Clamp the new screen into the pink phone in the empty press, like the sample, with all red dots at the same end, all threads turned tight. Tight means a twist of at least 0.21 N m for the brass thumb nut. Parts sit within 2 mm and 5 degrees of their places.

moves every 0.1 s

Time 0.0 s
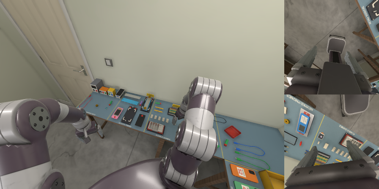C544 R572672357500600500406500466094e555559318 L426659320500600500594500534094e438546278

R500499499 L500499499
B502500497
B508501488
R499499499 L499500499 B516502475
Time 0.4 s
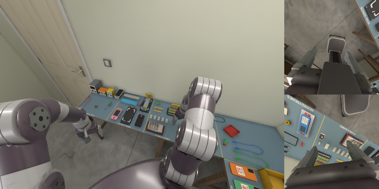C543 R572672358500600501406500466094e554560319 L426658321500600501594500534094e438546278

B523502462
L498501502 B530502451
B537502441
B542502433
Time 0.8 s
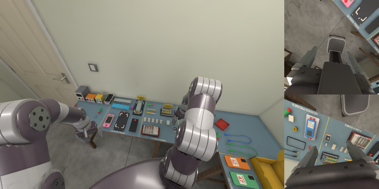C543 R572672358500600501406500466094e554559318 L426659320500600500594500534094e438546275

B545502428
B547502424
B549502422
B549502422
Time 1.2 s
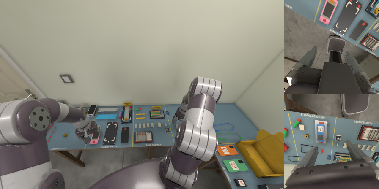C543 R572672357500600500406500466094e555559317 L426659320500600500594500534094e439546274

B547503425
B543502430
B539502437
B534502446
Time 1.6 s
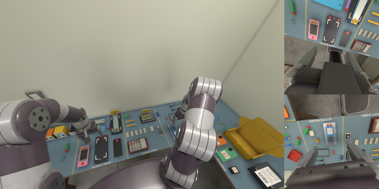C544 R572672357500600500406500466094e555559316 L426659319500600500594500534094e439546274

B527502456
B520502467
B512501480
B505500492
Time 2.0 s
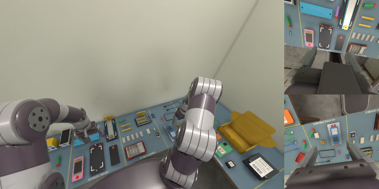C544 R572672356500600500406500466094e556559316 L426659319500600500594500534094e438546276

hold
hold
hold
hold
